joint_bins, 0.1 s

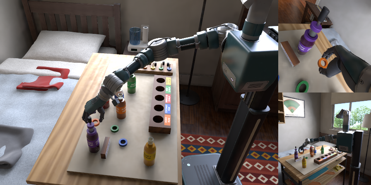R joints 74 15 -84 58 52 -52 39, 727 13 92, 1 0 -100, 97 24 1, 35, tips 15 22 124, 24 71 125, 6 72 125, -10 40 60, -21 39 54. Torso joints 719. Base. Camera 630 845 934, -11 -77 -63, -99 13 2

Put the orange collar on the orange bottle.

132 139 129 147 129 120 134 54 128 126 128 128 129 128 128 130 128 128 128 128 128 128 127 128 128 128 128
